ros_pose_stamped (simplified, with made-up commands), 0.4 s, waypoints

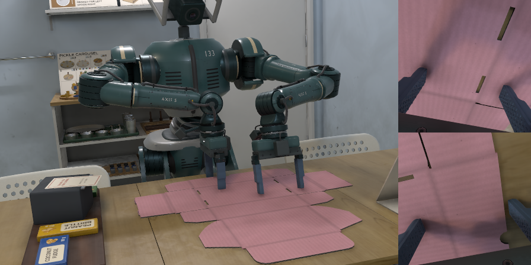R 416 -20 14, 3 0 -100, -100 -1 -3, 110. L 552 112 17, 23 0 -97, -1 100 0, 96. Base. Camera 1561 -309 398, -95 21 -21, 23 97 -6
right_pose: {position: {x: 0.4161, y: -0.0199, z: 0.0137}, orientation: {x: -0.711, y: 0.703, z: -0.009, w: 0.010}}
right_gripper: {position: 0.1100}
left_pose: {position: {x: 0.5521, y: 0.1121, z: 0.0166}, orientation: {x: -0.006, y: 0.993, z: -0.001, w: 0.118}}
left_gripper: {position: 0.0961}
base: {forward: 0.0000, left: 0.0000, turn_left: 0.000}

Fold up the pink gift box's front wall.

right_pose: {position: {x: 0.4367, y: -0.0193, z: 0.0196}, orientation: {x: -0.710, y: 0.704, z: -0.014, w: 0.015}}
left_pose: {position: {x: 0.5523, y: 0.1121, z: -0.0064}, orientation: {x: -0.005, y: 0.994, z: -0.004, w: 0.113}}
left_gripper: {position: 0.0960}
base: {forward: 0.0000, left: -0.0001, turn_left: 0.000}
